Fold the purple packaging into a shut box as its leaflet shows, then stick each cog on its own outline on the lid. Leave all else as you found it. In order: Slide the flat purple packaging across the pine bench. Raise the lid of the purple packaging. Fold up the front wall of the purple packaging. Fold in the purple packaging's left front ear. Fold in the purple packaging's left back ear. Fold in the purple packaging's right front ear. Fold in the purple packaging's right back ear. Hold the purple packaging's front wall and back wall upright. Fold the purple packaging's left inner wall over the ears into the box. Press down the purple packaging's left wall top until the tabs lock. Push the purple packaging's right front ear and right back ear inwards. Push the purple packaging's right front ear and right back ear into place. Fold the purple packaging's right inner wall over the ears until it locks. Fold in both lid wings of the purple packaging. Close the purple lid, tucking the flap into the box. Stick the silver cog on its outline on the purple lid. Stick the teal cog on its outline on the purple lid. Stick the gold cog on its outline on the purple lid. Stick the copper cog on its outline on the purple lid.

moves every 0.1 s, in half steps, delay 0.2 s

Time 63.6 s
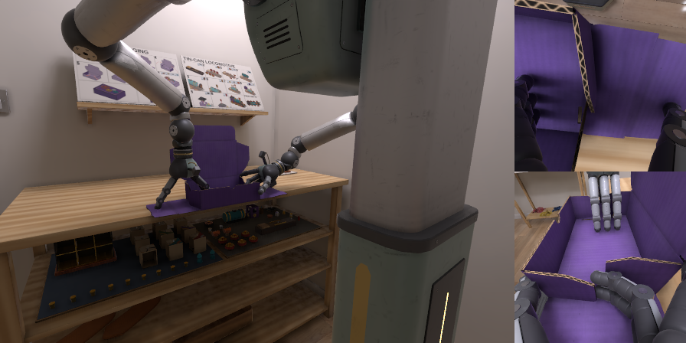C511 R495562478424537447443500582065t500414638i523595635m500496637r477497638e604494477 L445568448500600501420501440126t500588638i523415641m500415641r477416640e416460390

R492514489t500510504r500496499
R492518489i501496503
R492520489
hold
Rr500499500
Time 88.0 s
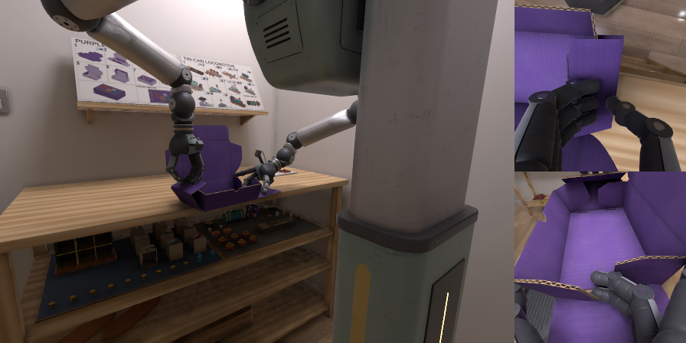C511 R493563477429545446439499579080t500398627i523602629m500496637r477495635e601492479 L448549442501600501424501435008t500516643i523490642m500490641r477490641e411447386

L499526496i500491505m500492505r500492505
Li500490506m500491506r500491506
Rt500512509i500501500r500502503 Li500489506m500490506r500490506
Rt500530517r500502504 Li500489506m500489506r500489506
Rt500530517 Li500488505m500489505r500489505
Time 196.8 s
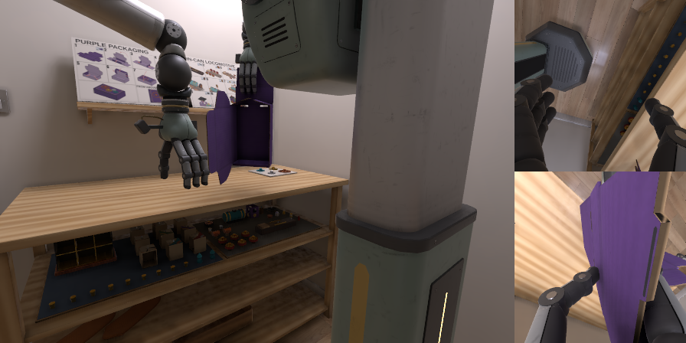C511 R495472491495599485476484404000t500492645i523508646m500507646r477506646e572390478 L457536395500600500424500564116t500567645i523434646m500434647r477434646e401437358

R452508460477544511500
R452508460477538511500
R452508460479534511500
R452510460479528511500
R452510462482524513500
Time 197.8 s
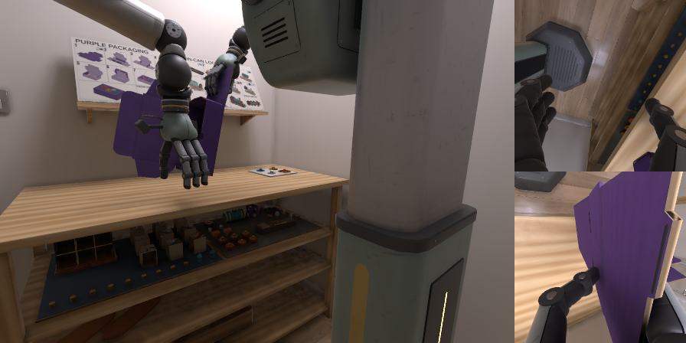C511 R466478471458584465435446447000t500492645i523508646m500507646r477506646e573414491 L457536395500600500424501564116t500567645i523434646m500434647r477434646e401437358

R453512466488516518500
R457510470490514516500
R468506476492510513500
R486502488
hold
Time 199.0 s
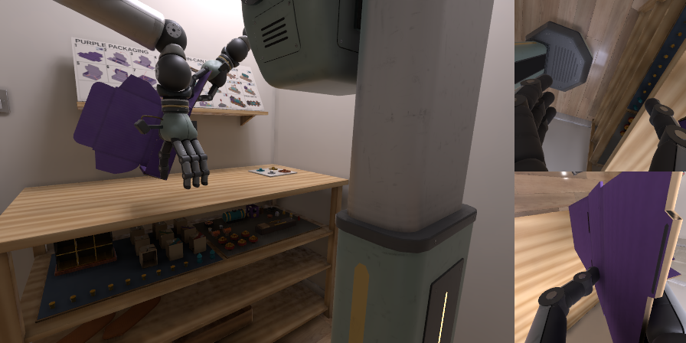C511 R451481462440571464439430464000t500492645i523508646m500507646r477506646e571428494 L457536395500600500424501564116t500567645i523434646m500434647r477434646e401437358

hold
R519510507499500504500 Lt500496500i500504500m500503500r500504500
R537522519497498507500 Lt500492500i500507500m500507500r500507500
R550530525e549520507 Lt500489500i500510500m500510500r500510500
R554532527497498505500e553516505 Lt500491500i500505500m500505500r500506500
R554532527497498507500e555526502 Li500505500m500505500r500506500
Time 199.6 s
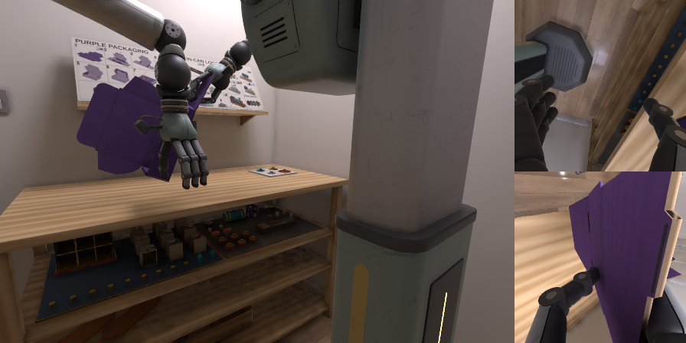C511 R455484463439570463441428464000t500492645i523508646m500507646r477506646e576431495 L457536395501600500424501564109t500564645i523438647m500437647r477438646e401437358

R554534527497498508500t500516493i500487494r500486493e559532500 Lt500503500i500502500m500502500r500502500
R554536527497498507500 Lt500497502i500506501m500506501r500506501
R552540527497498507500 Lt500502500i500502500m500503500r500502500
R548538524497498508500 Lt500497499r500501500
R544540522495498507500 Lt500495500i500502500m500502500r500503500
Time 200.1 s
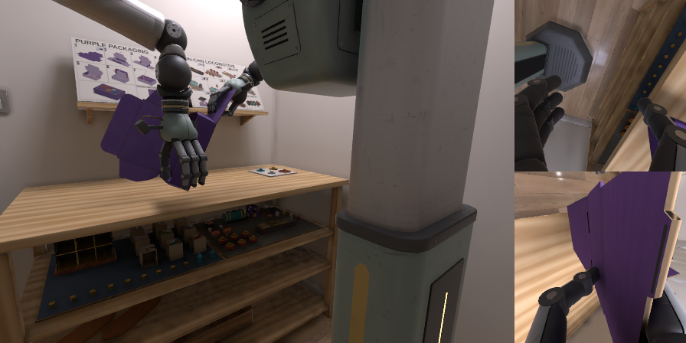C511 R469494471436565460445424465000t500492645i523508646m500507646r477506646e592437496 L457536395501600500424501564095t500558645i523445647m500445647r477446646e401438358

R537542519495500507500 Lt500487500i500507500m500506500r500507500
R528544514495500509500 Lt500499500i500499500m500499500r500499500
R526546512493500511500 Li500498500m500498500
R526546512493500511500 L500498500
R526546514495500511500e517522494 L493492507500490500500
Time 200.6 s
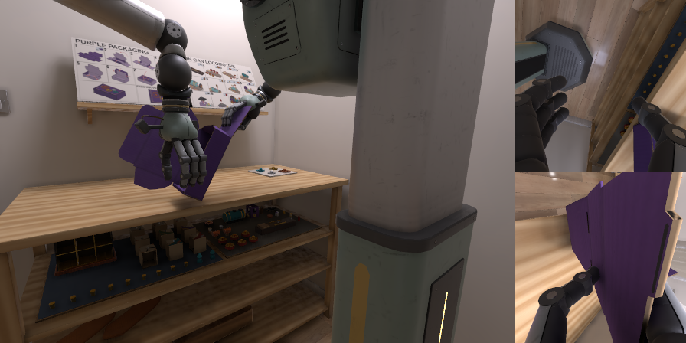C511 R480506477432559457451419467000t500492645i523508646m500507646r477506646e603445494 L457536395500600500424500564082t500550646i523451647m500450647r477451647e401438358

R530546514495500511500 L486486514500478500500
R537546517493500509500 L478482519500472500500e501480494
R539546519493500509500 L477482521500470498500e503472493
R540546523495500509500 L475480526500468498500e501470492
R539546521497500508500 L475480526500466498500e501484492
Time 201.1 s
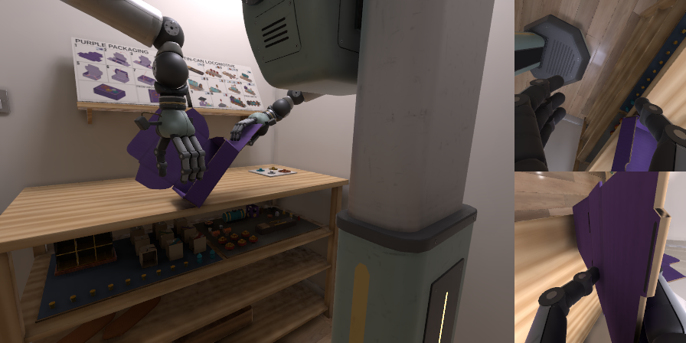C511 R487519482427550454459413472000t500492645i523508646m500507646r477506646e610452492 L454534398501600500416501554089t500554645i523448647m500447647r477447647e401435357

R537550519497502507500 L476482528500466498500
R533554518497502505500 L476486528498468498500
R531556516497500505500 L476492530498470500500
R526554512497500505500 L478496531500470500500
R521550509 L483500537500472500500
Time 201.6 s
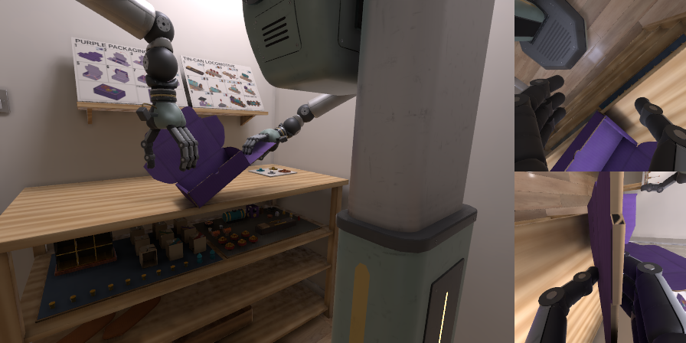C511 R497532488423543452465410475000t500491645i523507646m500507646r477506646e613459489 L447529406503600499403503525089t500554645i523448647m500447647r477447647e401431355

R517546506 L486504542500472500500
R513544506502500500500 L491506548500474500500
R511542507 L493508551502474500500
R510540503 L496508555502474500500e513502547
R508536501 L498510557500474500500
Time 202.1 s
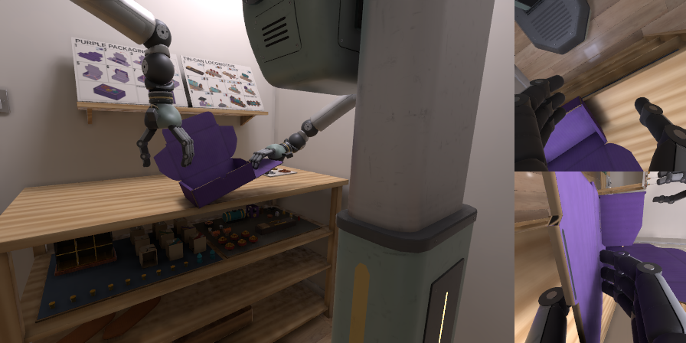C511 R503546491423541452467409476000t500491645i523507646m500507646r477506646e611466488 L443529417504600500400504498089t500554645i523448647m500447647r477447647e402431361

R510534503 L500510559500474500500
R508528503 L502510558502476500500
R504516499 L502510556502476500500
Rt500518491r500487494 L501510552502478500500
R500498498 L499508547502480500500
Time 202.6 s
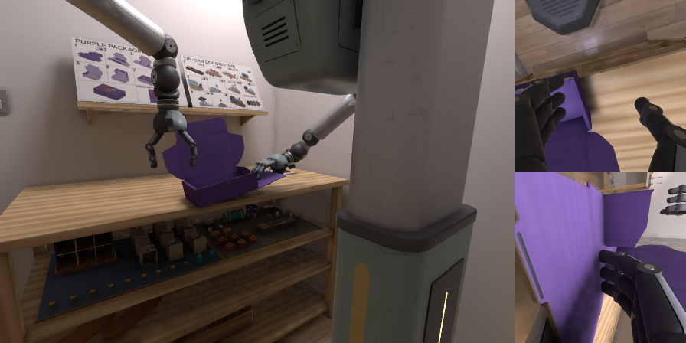C511 R505557493423541452467409476000t500491646i523507646m500506645r477505646e608471488 L442532434504600501404504473089t500554645i523448647m500447647r477447647e406433374

L500506540500482500500
L499502522500490500500
hold
Rm500492497 L500498498
hold
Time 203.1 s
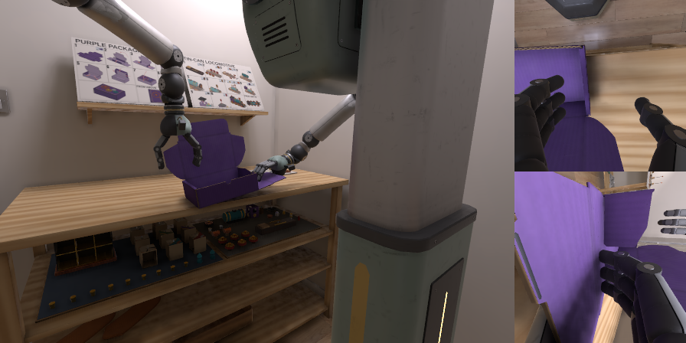C511 R505558493422541452467409476000t500491646i523507646m500506645r477505646e608471488 L442535446504600501410505457089t500554645i523448647m500447647r477447647e410436383

hold
hold
hold
R497498496
hold
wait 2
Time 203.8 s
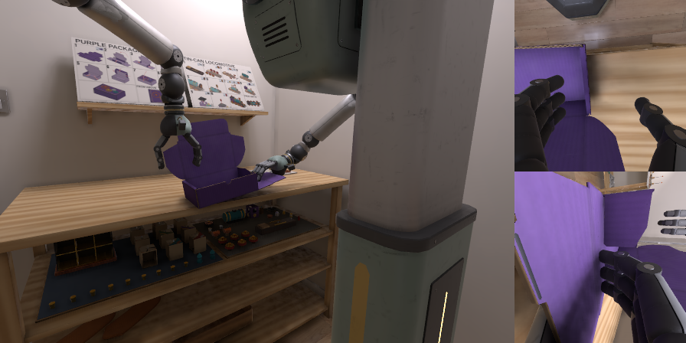C511 R505557493422541452467409476000t500491646i523507646m500506646r477505646e608471488 L442535446504600502410505457089t500554645i523448647m500447647r477447647e410436383

L514514512500494502500
L528530528499490504500e532514554
L535540535497490507500
L535542535497490507500
Rt500519490i500489495 L530546526499492504500
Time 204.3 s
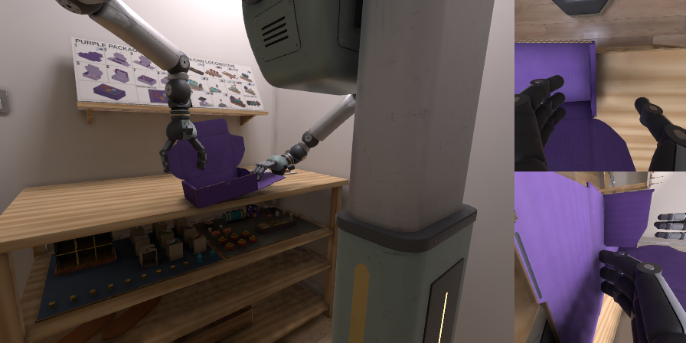C511 R505557492423541452467409476000t500491646i523507646m500506646r477505646e608471488 L446539450502600501412502453089t500554645i523448647m500447647r477447647e412437388

L522548515
L518552510
L515552508
L511548505
L506542501
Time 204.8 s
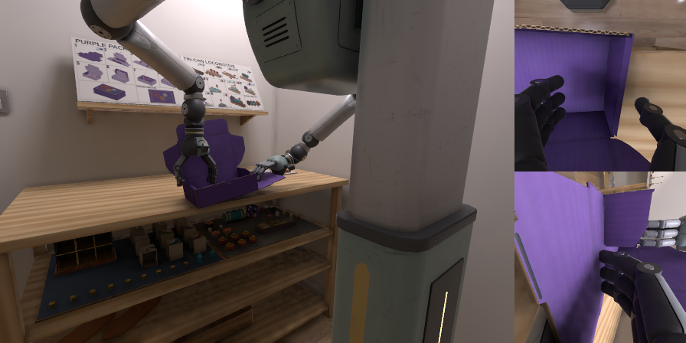C511 R505557492422541452467409476000t500491645i523507646m500506646r477505646e608471488 L453553457500600499414500449089t500554645i523448647m500447647r477447647e421446399

L502534498
L499522496
L500510498
hold
hold
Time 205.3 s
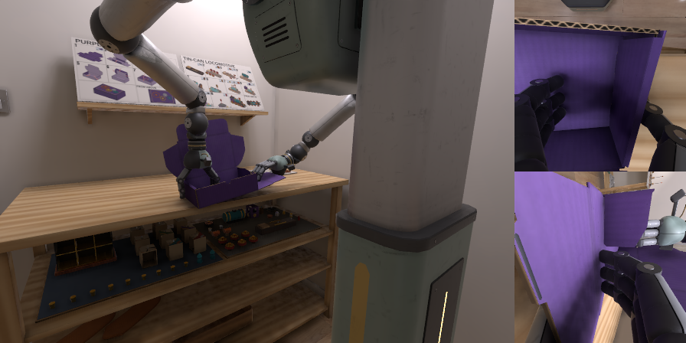C511 R505557493422541452467409476000t500491645i523507646m500506646r477505646e608471488 L454562457500600500414500449089t500554645i523448647m500447647r477447647e423453402

R500498498t500510495i500495497m500496498r500494497
R500500498t500499500i500499500m500499500r500499500 L500502498
R502502498503502493500i500501500m500501500r500501500 L499504496m500499500
R504502499506502485500 L499506496
R506502501507502481500t500500499i500501500m500502500r500501500 L499508496
R506504501509504480500i500502500r500501500 L499510496
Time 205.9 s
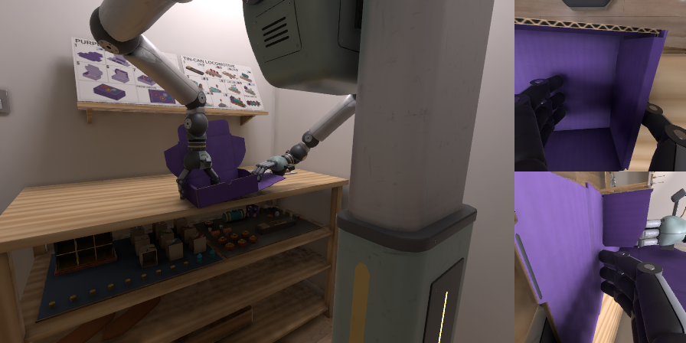C511 R505558493423543453465410476001t500488646i523507646m500507646r477506647e608471488 L454563457500600500414500449089t500554645i523448647m500447647r477447646e423453402

R508504503511502480500t500496499i500505500m500505500r500505500 L500512498
R508502503511500480500t500493499i500509501m500509501r500509500 L499514496
R508502503512500482500t500492498i500509500m500509500r500510500e490474512 L499514496
R513502506510500482500i500506500m500506500 L499514496e512504512
R522498513507500489500t500498498i500503500m500503500 L499514496
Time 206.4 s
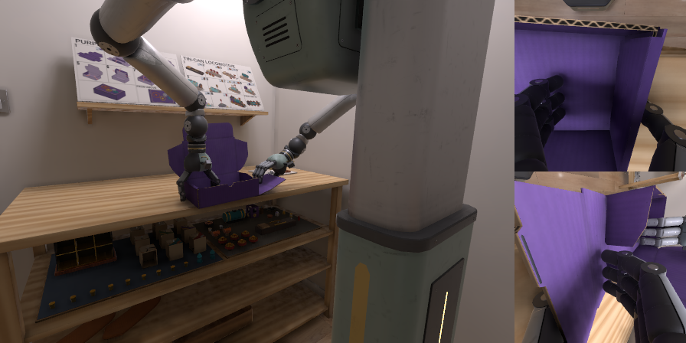C511 R507560494431560459449420469012t500482646i523512646m500512646r477511646e608465490 L454565458501600501414501449089t500554645i523447647m500447647r477447646e424455401

R533496518503500493500 L499512496r500501501
R542498522503500495500t500503498 L499512496
R544498526503500495500t500503499
R551498529503500493500t500503499
R555496533505500491500t500503500
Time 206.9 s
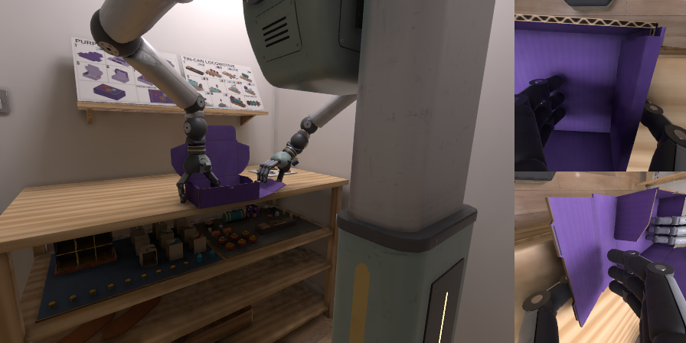C511 R515561498437568463441427465023t500477644i523518646m500518646r477518647e610460490 L454566458501600501414502449089t500554645i523447646m500447646r477447646e424455402

R553490531508500487500t500503500
R546482526511498480500t500502501
R533464520516498471500
R522452515521500463500t500500501 Li500499500
R511464507516500473500
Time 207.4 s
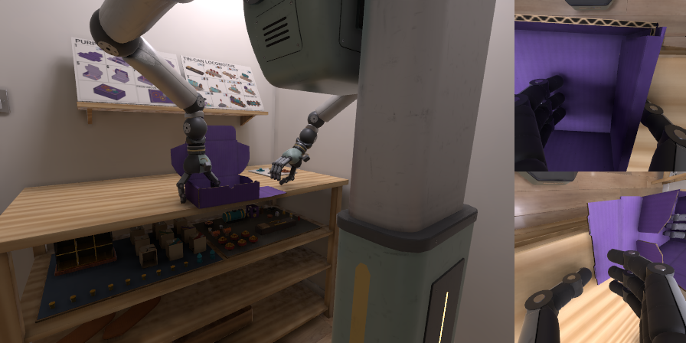C511 R529559506445577467434436460020t500480644i523518646m500518646r477518647e615454490 L454566458502600502414502450089t500554645i523447646m500447647r477447647e423455401

hold
hold
hold
R496500470509500480500t500498500i500503500m500503500r500502500e477484509
R492502443521498463500t500494500i500506500m500506500r500506500e456476516 Lm500499500
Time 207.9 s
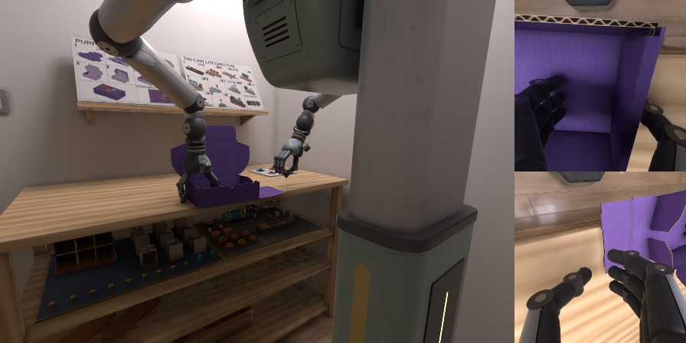C511 R533553509460588476424453455020t500480645i523518646m500518646r477518647e615447490 L454566458502600502414502450089t500554645i523447646m500447646r477447647e423455401

R484500432526498458500t500491500i500509500m500509500r500509500e433478524
R481504434525500460500t500489500i500511500m500511500r500511500e411484525
R464506445520500469500t500488500i500511500m500512500r500511500
R451512454513498478500t500488500i500512500m500512500r500512500 Li500500501
R445514457508498485500t500488500i500512500m500512500r500512500
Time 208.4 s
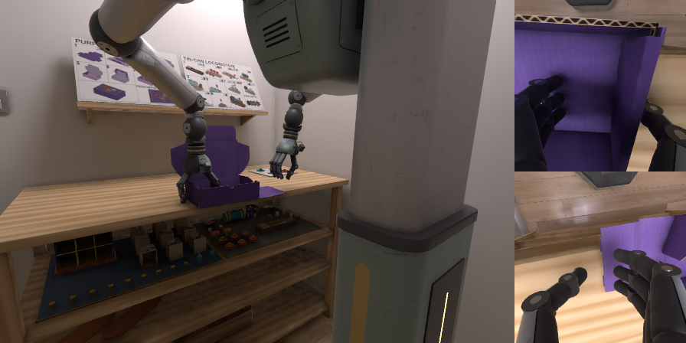C511 R531554496487599492415484449036t500473645i523526646m500526646r477526647e602443494 L454566458502600502414502450089t500554645i523446646m500447646r477447647e423455401

R441512456507500489500t500488500i500512500m500512500r500512500
R444508460t500487500i500512500m500512500r500512500
R449502467t500487500i500512500m500511500r500512500
R453500470t500487500i500512500m500511500r500512500e447504493 Li500501500
R457500470t500490500i500511500m500509500
